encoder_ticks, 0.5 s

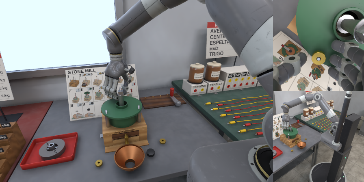R joints -12 42 27 81 -41 72 -108, 613 311 186, 0 0 -100, -65 76 0, 44, tips 0 -35 176, 30 33 178, 0 33 178, -30 32 178. Torso joints 769. Base. Camera -80 323 533, 89 -13 -44, -16 -99 -3
1916,2527,2358,2975,1586,2868,825,44,0,-35,176,30,33,178,0,33,178,-30,32,178,769,0,0,2048

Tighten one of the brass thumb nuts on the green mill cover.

1916,2527,2359,2976,1586,2865,821,22,0,-22,176,30,21,178,0,20,178,-30,20,178,769,0,0,2048
